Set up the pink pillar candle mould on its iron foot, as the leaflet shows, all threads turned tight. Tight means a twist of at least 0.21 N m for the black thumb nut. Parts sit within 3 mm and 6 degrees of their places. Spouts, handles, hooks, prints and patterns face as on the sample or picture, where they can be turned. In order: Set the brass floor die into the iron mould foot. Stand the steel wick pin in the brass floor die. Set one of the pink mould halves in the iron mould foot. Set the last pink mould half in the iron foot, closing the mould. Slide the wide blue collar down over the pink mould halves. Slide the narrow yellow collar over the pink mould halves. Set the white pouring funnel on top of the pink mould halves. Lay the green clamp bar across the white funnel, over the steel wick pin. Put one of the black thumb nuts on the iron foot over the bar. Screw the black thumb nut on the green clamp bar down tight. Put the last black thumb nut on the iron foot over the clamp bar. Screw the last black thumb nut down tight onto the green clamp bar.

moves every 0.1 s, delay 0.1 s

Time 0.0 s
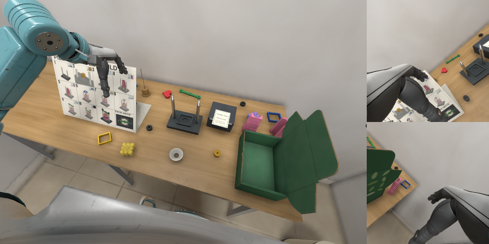C554 R638592298500600500522500597096t515488623i521606624m504606625e619579215 L444578347500600500478500403096t515512623i521394624m504394625e385566290 E512554

hold
Lm500502500
Li498500500m500519499
Li496500500m500544485
Li495500500m501555462
Lm502542456
Li498500500m502518468
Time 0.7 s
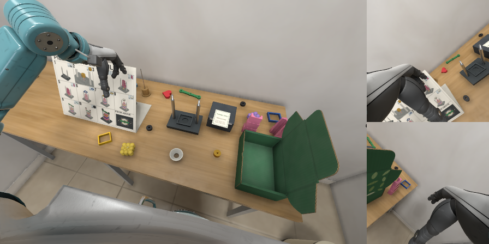C554 R639592298500600500522500597096t515488623i521606624m504606625e619579215 L444578347500600500478500403076t515512623i517395624m505447600e385566290 E512554

hold
Lm500501494
Li500501500m500500496
L506504498t500494501i500506501
L514509495t500489501i500511501m500500498
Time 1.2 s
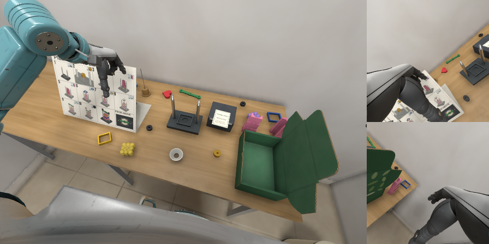C554 R639592298500600500522500597096t515488623i521606624m504606625e619579215 L444578347500600500478500403071t515512623i516396624m506456576e385566290 E512554

L525517492t500488501i500515501
L535523489t500487500i500514500
L541527487t500488500i500513500
L543529487t499487500i499512500
L544530486t500494500i500506500
